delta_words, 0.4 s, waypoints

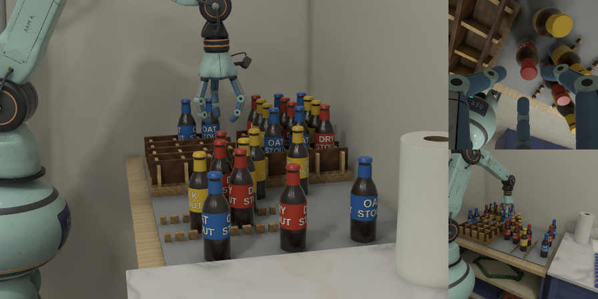R -21 293 1456, 0 100 1, 17 1 -99, 50, tips 0 -33 146, 29 17 147, -29 17 147. Base. Camera 511, -1 25 97, 100 3 0

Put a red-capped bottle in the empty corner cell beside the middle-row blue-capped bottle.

R right 3 down 12 near 8 tipaway 0 close 1t500500500i501501500m500500499 B500500500
